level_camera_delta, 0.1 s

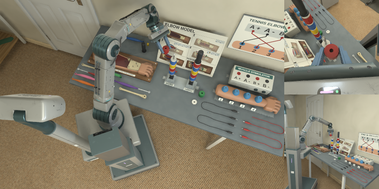R 59 983 696, 40 72 -56, -81 0 -58, 39. Base. Camera 1324, -7 92 39, 100 8 0

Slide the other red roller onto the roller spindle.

R531486512498502498490 B500500500
